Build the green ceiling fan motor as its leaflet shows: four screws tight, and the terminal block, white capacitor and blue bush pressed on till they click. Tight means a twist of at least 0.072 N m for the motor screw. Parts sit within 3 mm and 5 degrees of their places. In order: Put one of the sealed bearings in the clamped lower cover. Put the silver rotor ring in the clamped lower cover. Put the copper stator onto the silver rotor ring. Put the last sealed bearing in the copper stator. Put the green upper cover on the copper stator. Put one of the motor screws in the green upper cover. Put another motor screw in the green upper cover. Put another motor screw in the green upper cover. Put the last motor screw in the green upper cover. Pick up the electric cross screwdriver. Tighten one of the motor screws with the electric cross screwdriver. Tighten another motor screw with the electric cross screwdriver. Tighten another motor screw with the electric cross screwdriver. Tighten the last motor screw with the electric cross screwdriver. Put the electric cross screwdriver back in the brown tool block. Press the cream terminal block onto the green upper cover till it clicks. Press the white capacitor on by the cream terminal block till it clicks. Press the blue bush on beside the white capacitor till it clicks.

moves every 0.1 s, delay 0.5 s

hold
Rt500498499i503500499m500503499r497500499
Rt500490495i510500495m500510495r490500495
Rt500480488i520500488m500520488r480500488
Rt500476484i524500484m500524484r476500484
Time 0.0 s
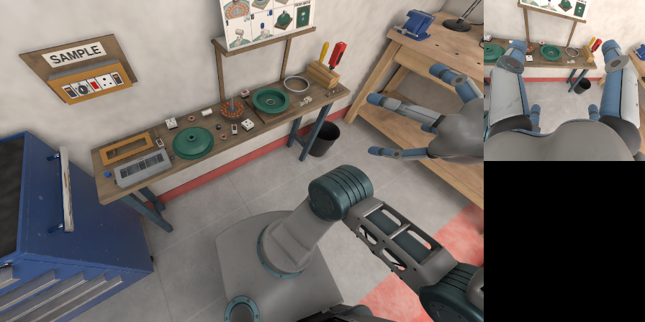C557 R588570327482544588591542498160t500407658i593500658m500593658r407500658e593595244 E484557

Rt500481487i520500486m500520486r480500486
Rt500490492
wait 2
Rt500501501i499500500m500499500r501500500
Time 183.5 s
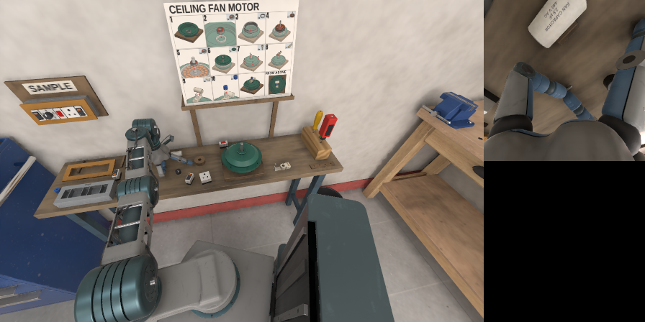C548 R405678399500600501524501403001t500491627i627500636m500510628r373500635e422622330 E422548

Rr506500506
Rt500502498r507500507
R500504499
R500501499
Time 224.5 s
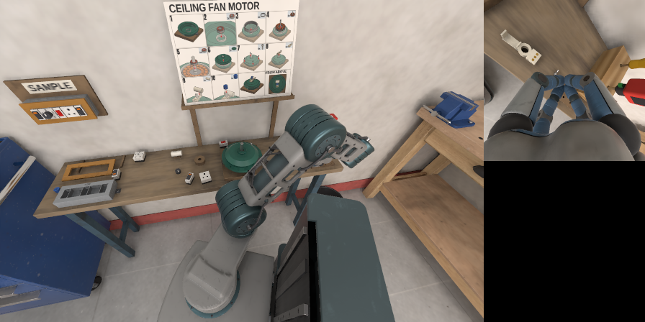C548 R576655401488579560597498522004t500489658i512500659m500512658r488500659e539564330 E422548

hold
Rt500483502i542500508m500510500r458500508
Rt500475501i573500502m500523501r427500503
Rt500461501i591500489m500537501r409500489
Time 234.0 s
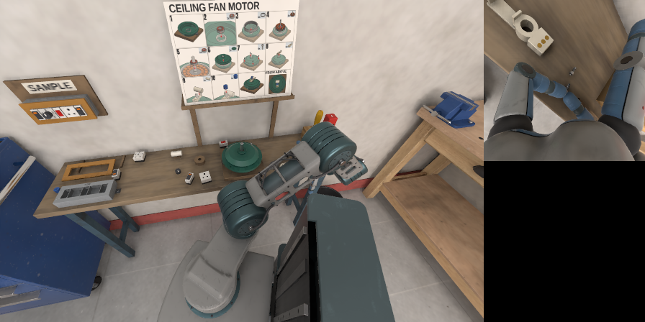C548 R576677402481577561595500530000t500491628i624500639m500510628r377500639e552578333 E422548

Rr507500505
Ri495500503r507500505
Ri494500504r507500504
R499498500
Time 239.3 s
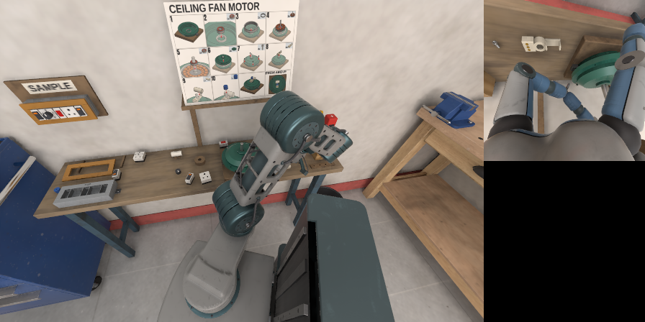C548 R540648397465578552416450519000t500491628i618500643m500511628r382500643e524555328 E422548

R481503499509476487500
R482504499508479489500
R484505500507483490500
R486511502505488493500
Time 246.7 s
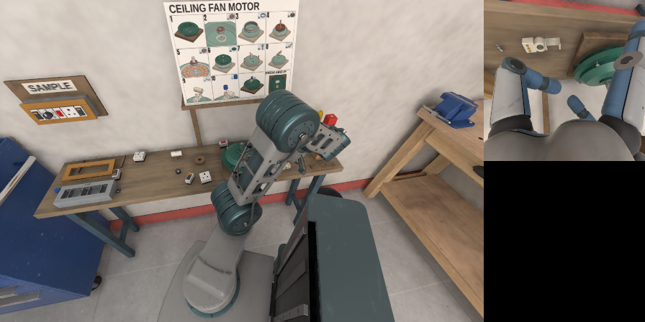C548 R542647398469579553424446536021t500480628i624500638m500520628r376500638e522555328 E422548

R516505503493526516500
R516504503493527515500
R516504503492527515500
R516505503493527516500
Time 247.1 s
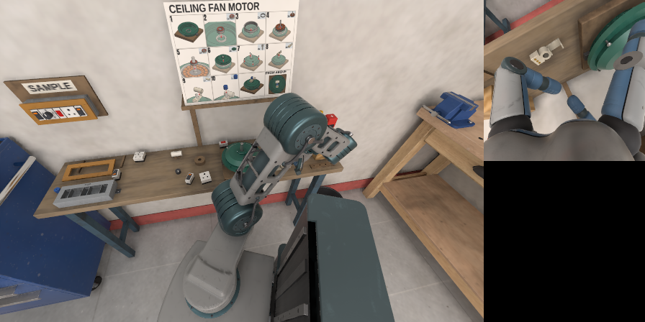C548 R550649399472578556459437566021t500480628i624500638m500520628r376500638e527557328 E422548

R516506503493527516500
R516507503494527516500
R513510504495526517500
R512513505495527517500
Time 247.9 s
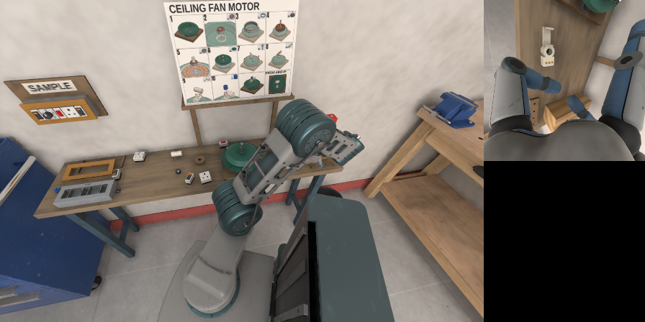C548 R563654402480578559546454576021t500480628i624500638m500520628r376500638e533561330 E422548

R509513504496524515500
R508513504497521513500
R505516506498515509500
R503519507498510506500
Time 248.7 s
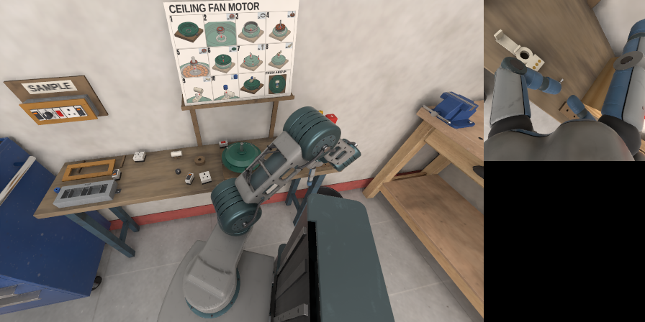C548 R572665406488578561597496525021t500480628i624500638m500520628r376500638e539568334 E422548

R499506502
hold
hold
hold
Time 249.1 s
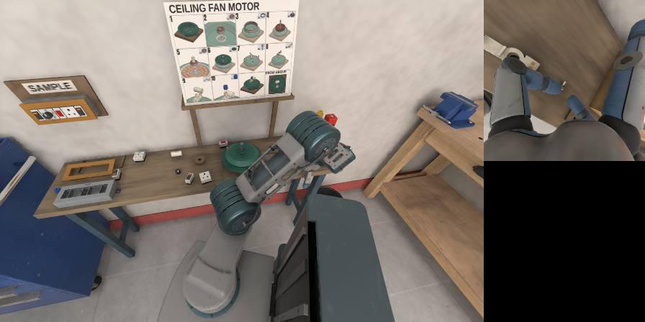C548 R572673409488579561598500518021t500480628i624500638m500520628r376500638e542573338 E422548

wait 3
R500502500501498500500
R500504500501496500500
R500505500501496501500
R500504500
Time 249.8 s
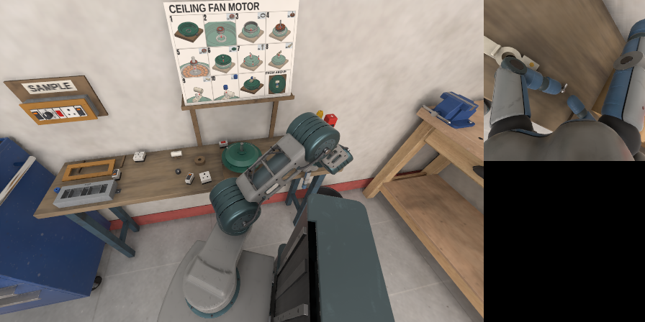C548 R572676410489579561598500519021t500480628i624500638m500520628r376500638e543575339 E422548

hold
hold
R500502500
hold
hold
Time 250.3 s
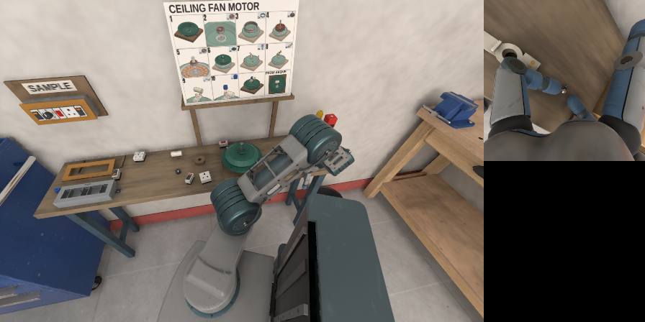C548 R572677410486578561597500523021t500480628i624500638m500520628r376500638e545577339 E422548

Rt500501500m500498499
R501501500t500502498i498500502m500496497r502500502
Ri494500505r506500505
Rt500502499i493500506m500497498r507500506
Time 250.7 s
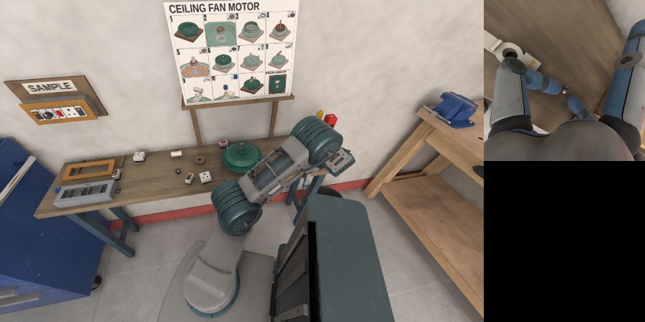C548 R572677410485578561597501523021t500480627i624500638m500520628r376500638e546577339 E422548

R500501500501500499500i493500506r507500506
Ri493500505r507500505
Ri493500505m500499500r507500505
R500501500t500501500m500499500
Ri493500504r507500504
R500501500500500500500i493500504m500499500r506500504
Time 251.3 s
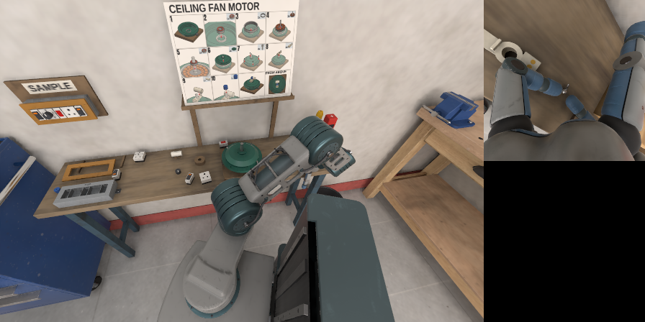C548 R572678410485578561597501523015t500482626i619500642m500516626r381500642e546577339 E422548

R500501500500500502500i494500504r506500504
R500501500499500504500i494500503m500499500r506500503
R500500500499500504500t500501501i496500502r503500501
R499500500500500504500t500501500r502500501
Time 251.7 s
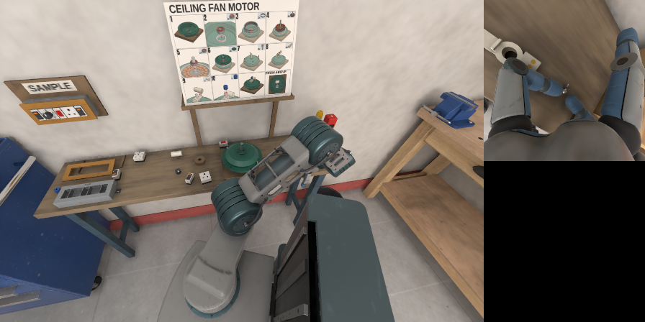C548 R572678410485578561597501523013t500483625i612500648m500515625r388500648e546577339 E422548

R499499500500500502500t500501500m500499500r501500501
Rt500499501i521500485m500501502r479500486
R500500500t500500502i516500489r482500487
Ri515500490r482500487
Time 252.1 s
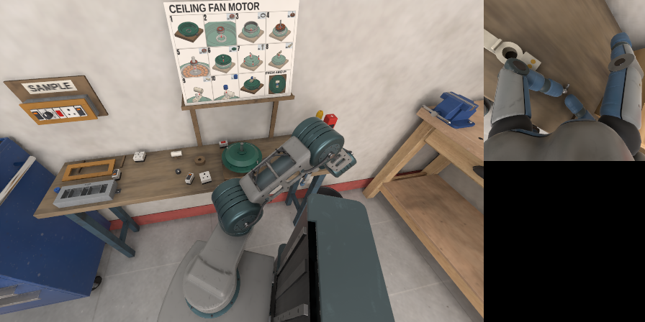C548 R572678410483578561597504523011t500484625i605500652m500514625r395500652e547578339 E422548

Ri507500495m500501501
Ri505500496
Rt500505500i504500496m500496501
hold
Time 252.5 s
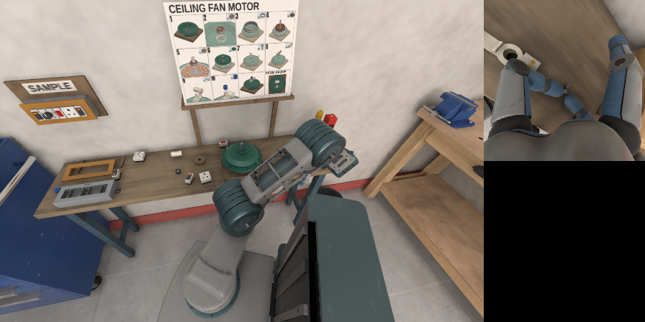C548 R572678410480577560597507523010t500485626i605500651m500514625r394500652e548579339 E422548

Rt500505500m500495501
Rt500505500m500495500
Rt500505500m500495500
Rt500501499i500500501m500499499
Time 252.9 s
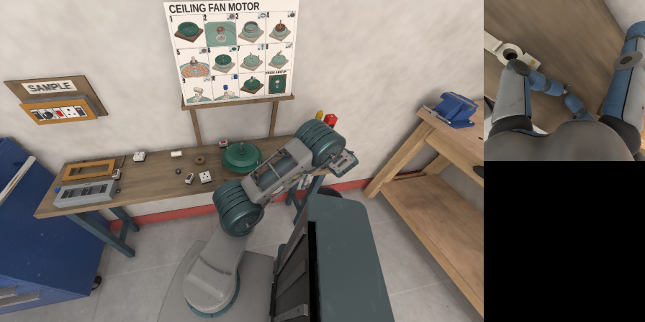C548 R572678410480577560597507523011t500485628i621500640m500515627r376500638e548579339 E422548

Rt500502497i498500502m500497496r503500502
Rt500502496i494500505m500496495r506500506
Rt500503497i493500506m500495496r507500506
Ri493500505r507500505
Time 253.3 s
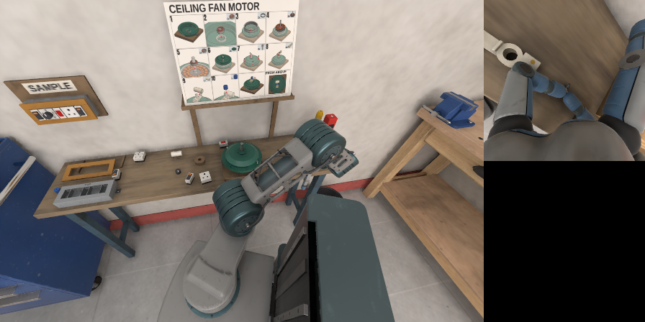C548 R572678410480577560597507523001t500490628i624500638m500510628r376500638e548579339 E422548

Ri493500505r507500505
Ri493500505r507500505
Ri493500505r507500505
Ri494500504r507500505
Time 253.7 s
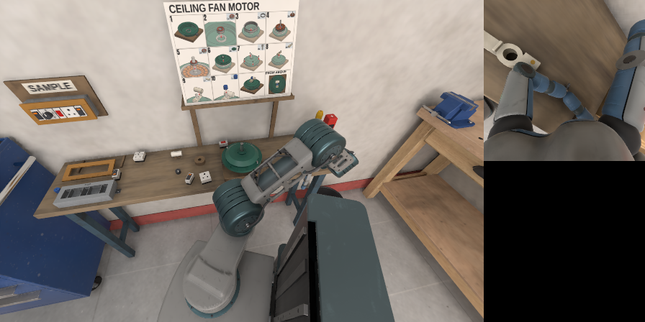C548 R572678410480577560597507523001t500491628i622500640m500510628r378500640e548579339 E422548

R500499500i494500504r507500504
R500497500i494500504
R500496500
R500495500i496500503r503500502
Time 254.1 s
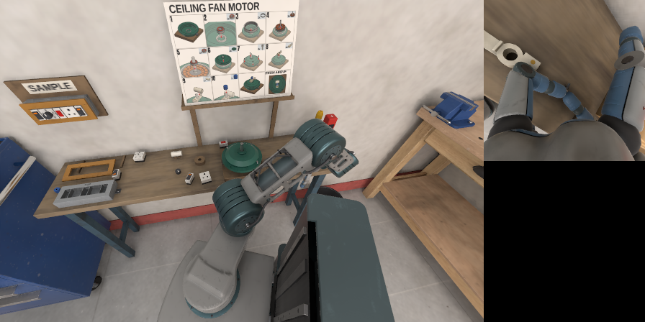C548 R572678410480577560597507523000t500491628i614500646m500510628r387500647e548579339 E422548

hold
hold
Ri500500499
hold
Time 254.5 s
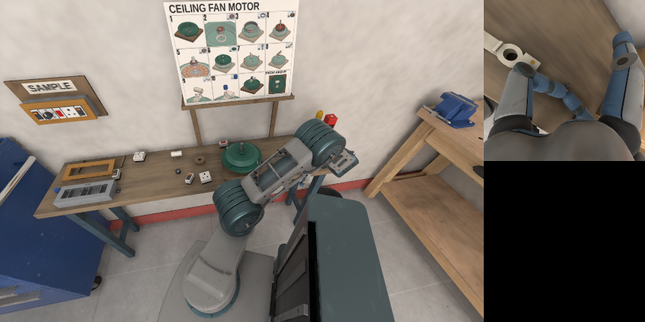C548 R572677410480577560597507523000t500491628i607500651m500510628r395500652e548579339 E422548

hold
Rt500503498i504500498m500496497r496500498
Ri504500498
Ri504500498r496500498
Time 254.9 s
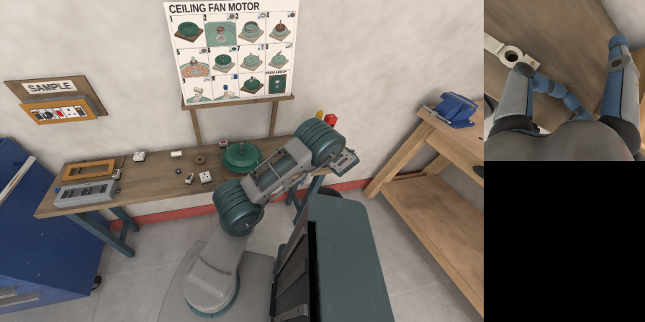C548 R572676410480577560597507523000t500491628i603500654m500510628r397500654e547578338 E422548

Ri504500498r496500498
Ri504500498r496500497
Ri504500497r498500498
Ri503500498r499500499
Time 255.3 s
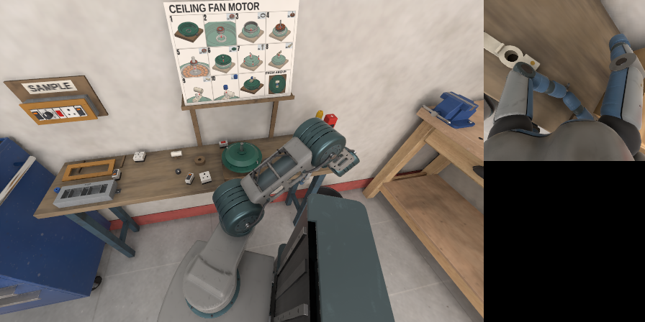C548 R572676410480577560597507523000t500491628i604500652m500510628r397500653e547578338 E422548

hold
hold
Ri502500499r499500499
Ri502500498r498500499
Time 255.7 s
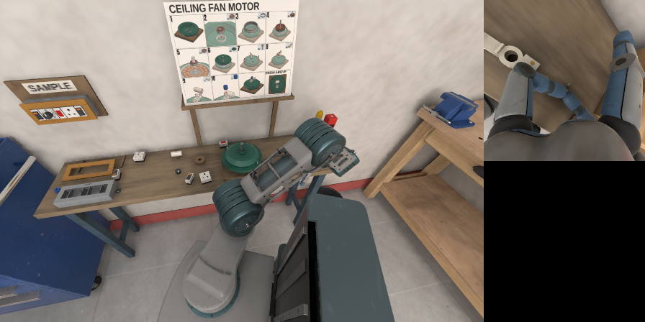C548 R572676410480577560597507523000t500491628i609500650m500510629r391500650e548578338 E422548

Ri501500499r498500498
Ri501500499r498500498
Ri503500498
Rr496500497
hold
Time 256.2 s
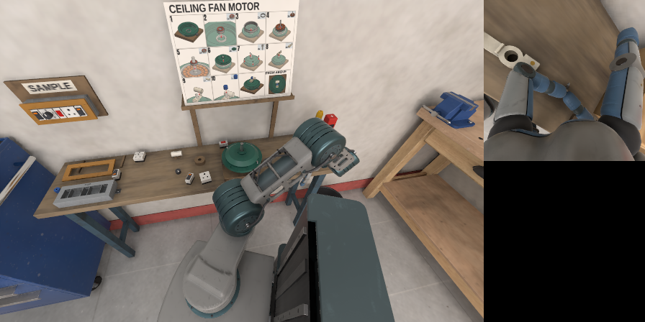C548 R572676410480577560597507523000t500491628i613500647m500510629r390500649e548578338 E422548

hold
hold
R501495494500500497500
R501489489500499494500
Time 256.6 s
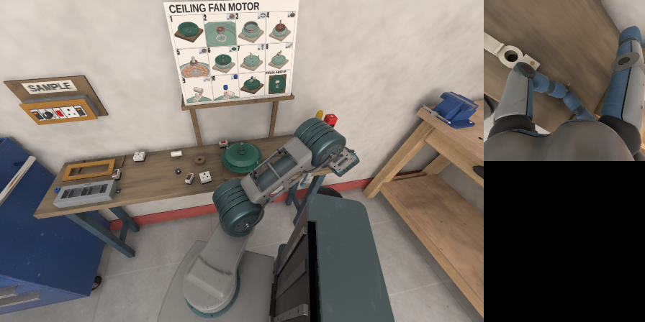C548 R572676410480577560597507523000t500491628i616500645m500510629r388500647e548578338 E422548

R500479487500498493500
R498472489500496493500
R496472491501491492500
R494476492502486490500
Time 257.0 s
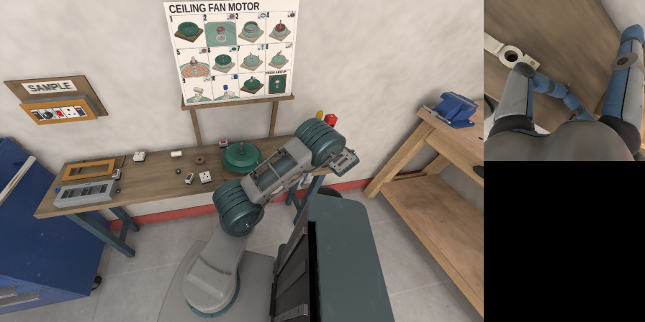C548 R572676410480577560597507523000t500491628i617500644m500510629r385500645e547578338 E422548

R492482494503482487500
R490485496504478484500e492487493
R488487497505475482500e491488494
R489488497505475481500
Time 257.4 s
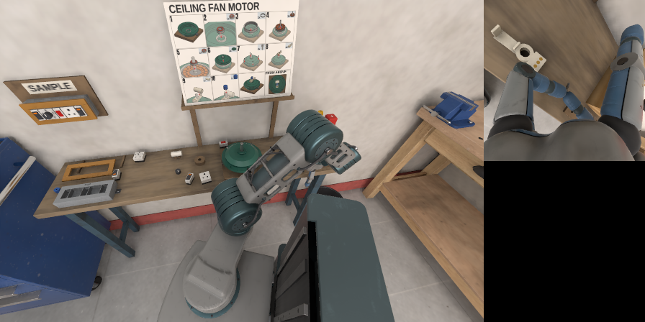C548 R572667405486579560596496527000t500491628i617500644m500510629r385500645e542570335 E422548

R487488497504475481500
R487488497504474481500
R488488496504474481500
R486490496504475481500
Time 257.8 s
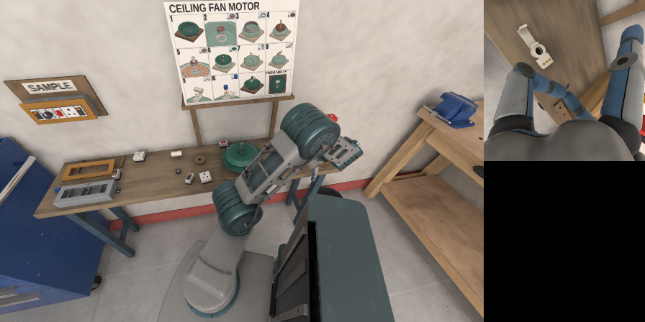C548 R568659402486579560582476552000t500491628i617500644m500510629r385500645e537564332 E422548

R482492496504475480500
R479494496504475480500
R478494496504475480500
R478495496504475481500
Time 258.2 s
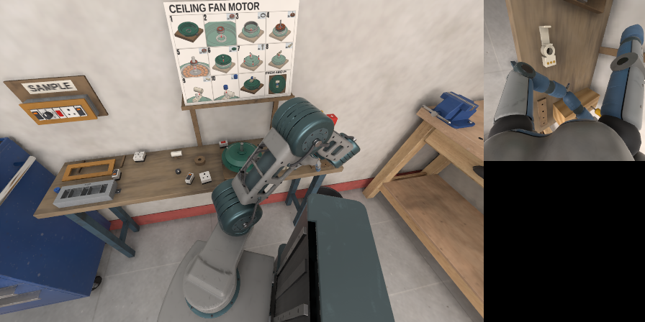C548 R563654401486579560548453574000t500491628i617500644m500510629r385500645e531560330 E422548

R479495496504475481500
R479495496504475480500
R478495496504475480500
R478495496504475480500
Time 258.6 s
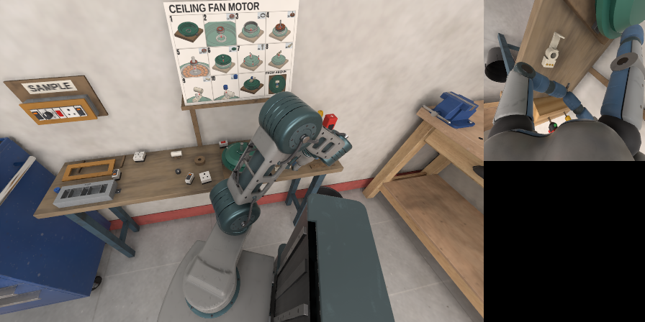C548 R555651399487579560504440580000t500491628i617500644m500510629r385500645e524556328 E422548

R478495496504475480500
R476495496503475480500
R470497494503476479500
R464500493502477479500
